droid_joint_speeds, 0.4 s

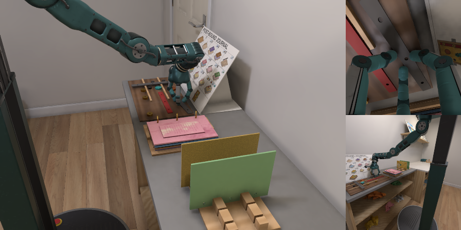R joints -18 45 39 38 -98 70, 536 216 24, 0 1 -100, 61 -79 0, 26, tips 0 -22 153, 18 11 153, -18 11 152. Torso joints 696. Base. Camera 211 -949 630, 21 84 -49, 97 -25 0

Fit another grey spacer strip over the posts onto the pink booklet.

[0.00, -0.01, 0.01, 0.00, 0.00, 0.01, 0.95, 0.000, 0.001, -0.005, -0.005, -0.004, -0.007, 0.006, -0.002, -0.007, 0.000, 0.000, 0.000, 0.000]
